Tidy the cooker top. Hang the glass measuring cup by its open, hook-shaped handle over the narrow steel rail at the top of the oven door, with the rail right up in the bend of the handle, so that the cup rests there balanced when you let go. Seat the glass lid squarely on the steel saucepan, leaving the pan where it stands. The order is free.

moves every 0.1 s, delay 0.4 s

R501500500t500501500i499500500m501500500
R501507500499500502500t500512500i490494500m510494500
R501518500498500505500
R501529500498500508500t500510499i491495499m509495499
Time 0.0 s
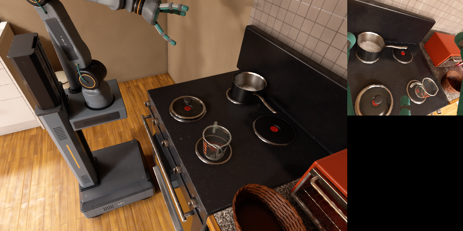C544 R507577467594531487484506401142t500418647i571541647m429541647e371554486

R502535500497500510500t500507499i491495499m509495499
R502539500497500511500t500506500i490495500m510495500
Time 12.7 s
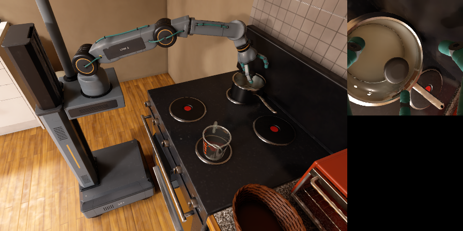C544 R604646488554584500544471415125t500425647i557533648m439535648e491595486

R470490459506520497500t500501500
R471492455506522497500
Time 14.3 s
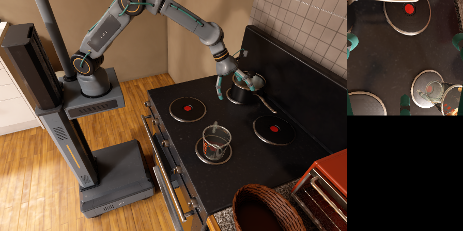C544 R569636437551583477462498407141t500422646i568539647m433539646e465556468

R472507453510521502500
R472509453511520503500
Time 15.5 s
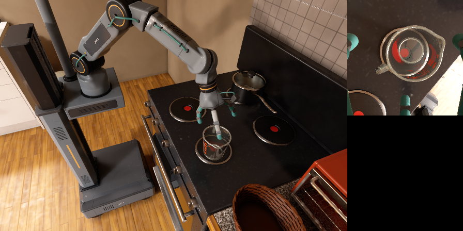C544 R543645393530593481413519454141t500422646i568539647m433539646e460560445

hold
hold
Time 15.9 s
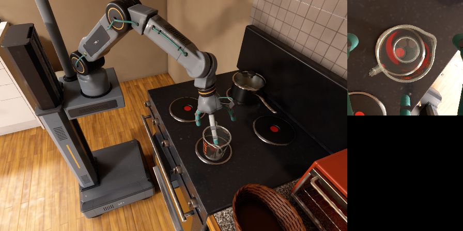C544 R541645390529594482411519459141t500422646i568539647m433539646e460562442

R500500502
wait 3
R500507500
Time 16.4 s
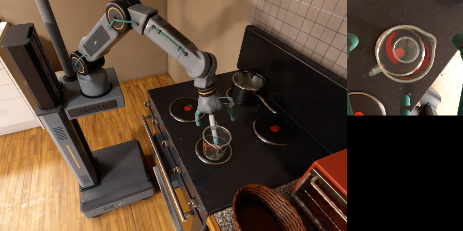C544 R541645390529594482411519458141t500422646i568539647m433539646e460562442

R501516499
R502527498
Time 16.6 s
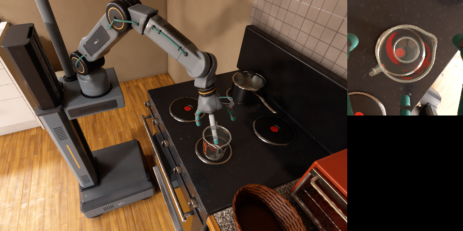C544 R541646391529594482411519458141t500422646i568539647m433539646e460562442

R503533497
R503536497
R503534498
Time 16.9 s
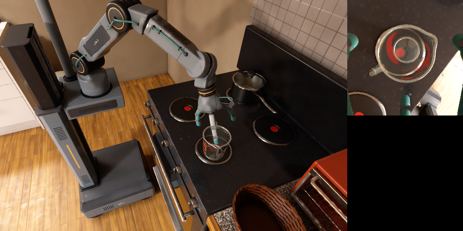C544 R541646391529594482411519458141t500422646i568539647m433539646e460562442

R502528498
R501521499
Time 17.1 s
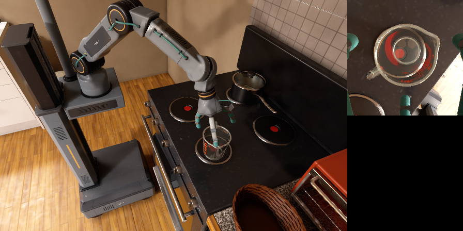C544 R542650390529594482411519458141t500422646i568539647m433539646e462563442

R501512500
R500505500
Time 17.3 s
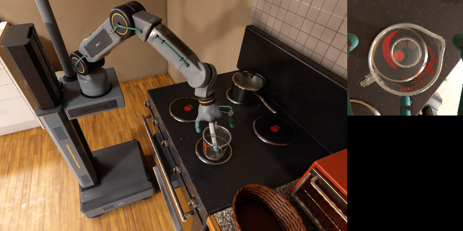C544 R542656390529594482411519458141t500422646i568539647m433539646e463566440

hold
hold
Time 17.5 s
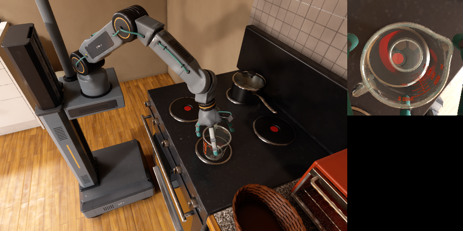C544 R543662389529594482411519458141t500422646i568539647m433539646e465569439

hold
Rt500505500i496498500m505497500
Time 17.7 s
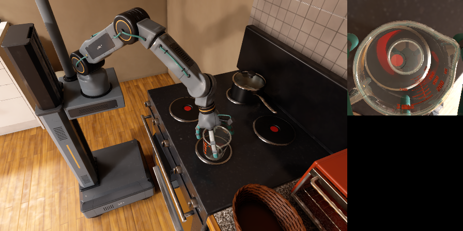C544 R543665389529594482411519458141t500422646i568539647m433539646e466570439

hold
Rt500504500m505497500
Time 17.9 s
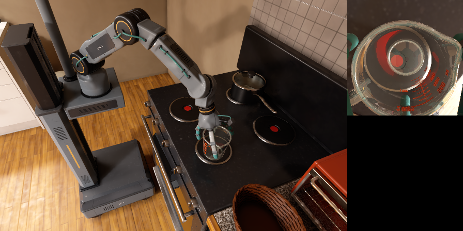C544 R543665389529594482411519458141t500422646i568539647m433539646e466570439

Rt500503500i497498499m505497500
Ri497498499m505497500
Rt500502500i496498500m505497500
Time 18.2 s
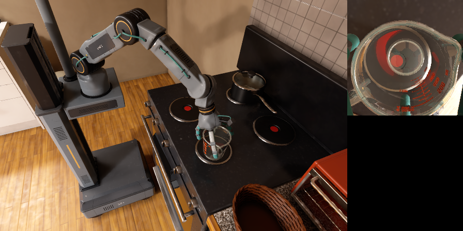C544 R543665389529594482411519458135t500425647i566538647m435537646e466570438

Rt500503500i495497500m505497500
Rt500503500i495497500m505497500
Rt500503500i496497500m505497500
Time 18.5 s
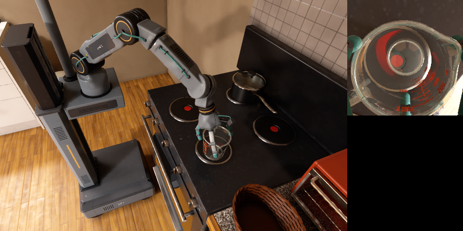C544 R543665389529594482411519458128t500427647i563537647m439535646e466570438

Rt500503500i495497500m505497500
Rt500504500i495497500m505497500
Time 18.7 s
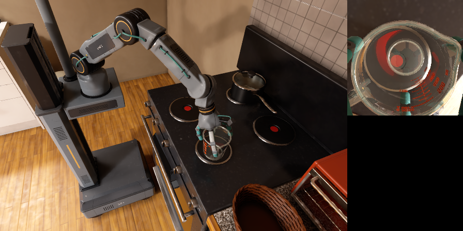C544 R543665389529594482411519458123t500429647i561535646m442533646e466570438

Rt500504500i495497500m505497500
Rt500499500i495497500m505497500
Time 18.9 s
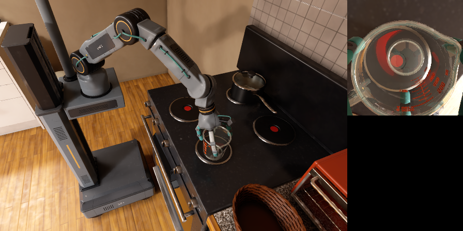C544 R543665389529594482411519458117t500431647i558534646m445531646e466570438

Ri495497500m501500500
Ri495497500
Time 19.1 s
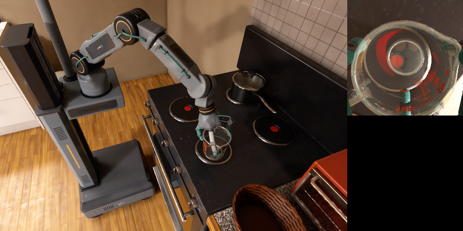C544 R543665389529594482411519458111t500433647i556532646m448530646e466570438

Rt500508500m506496500
Rt500516501i488493500m516491500
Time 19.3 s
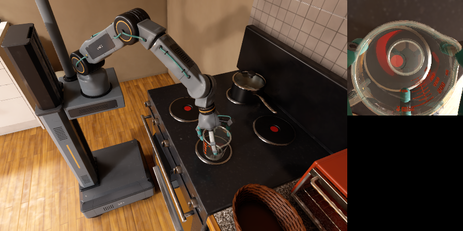C544 R543665389529594482411519458106t500435647i552530646m450529646e466570439

Rt500522500i479488498m524486497
Ri477486498m525485497
Ri476485497m525484496
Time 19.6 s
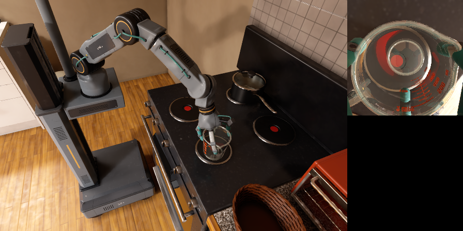C544 R543665389529594482411519458105t500433647i549528646m450529646e466570439

Rt500513500m526484496
Ri478485497m526485496
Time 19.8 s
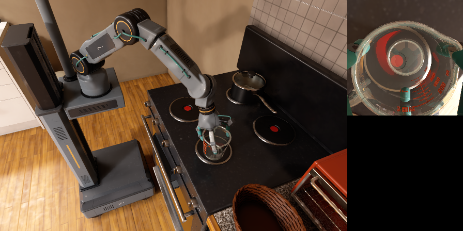C544 R543665389529594482411519458100t500439647i549529646m451528646e466570439

hold
hold
R497491499
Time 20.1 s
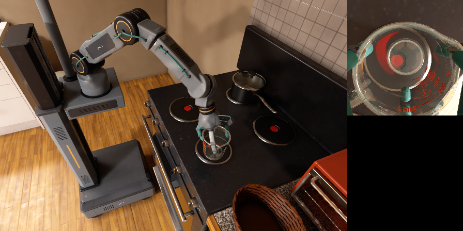C544 R543665389528594482411519458098t500441646i548529646m452528646e466570439

R494482497500501499500
R487471492500505498500i477486498m526486496
R478465488501509498500
R465467481501513497500m526489496
R454474474502515496500
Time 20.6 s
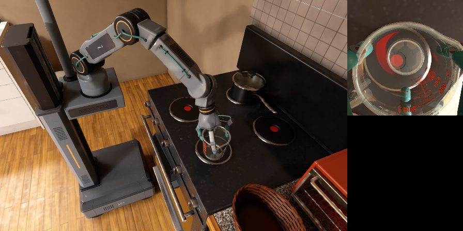C544 R543665389528594482411519458098t500442646i548529646m452528646e466570439

R447483470503517495500
R443489468504518494500
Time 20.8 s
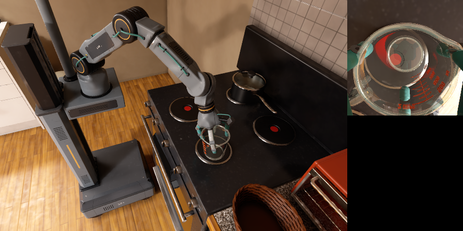C544 R542661388529594481410519460097t500442646i548529646m453526647e464568439

R442493467504518494500i476486497m526490496
R441495467504518494500
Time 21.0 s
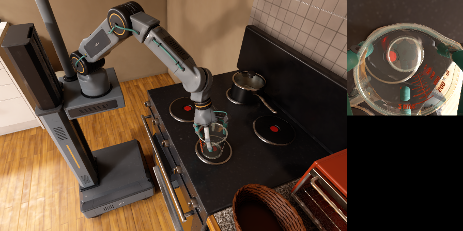C544 R537656385529594480408521466097t500442646i549530646m453527647e460564439

R442498467505518494500
R442502467505517493500
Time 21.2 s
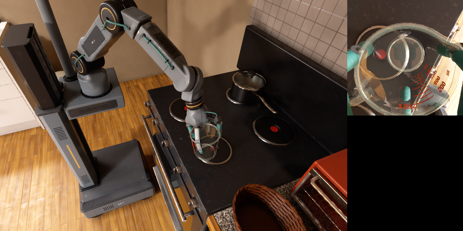C544 R528653380529593479406524475097t500443646i549530647m453527647e454560437

R444510467506517493500
R447518467506517493500
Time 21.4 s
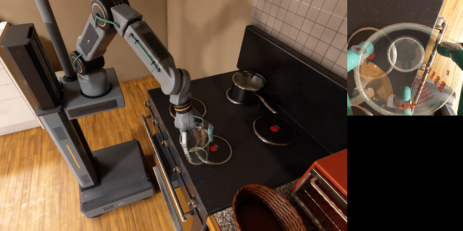C544 R519652374531593478405528486097t500443646i549530646m453528647e449556436

R452529470507518494500i475487497m526490495
R459539473507518494500
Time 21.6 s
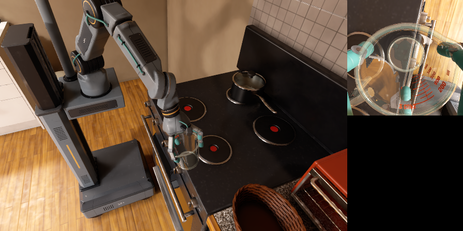C544 R509651368532592477405532497096t500443646i549530646m454528647e443554433

R467549478508518494500
R476555482508517493500m526491496
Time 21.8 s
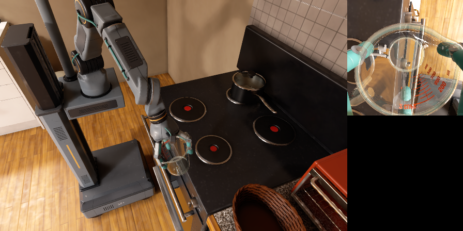C544 R500653363533591477407536507096t500443646i549530646m454528647e438553430

R483560486509517493500
R489562490509517493500
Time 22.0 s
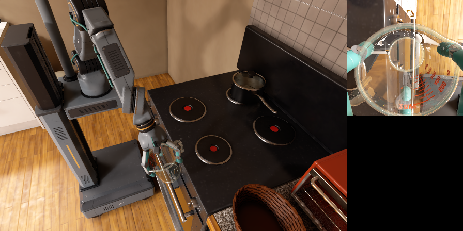C544 R491657357534591477410539518096t500443646i549530646m454528647e435555426

R493563492510517493500
R495562493510516493500i474487497m527490495
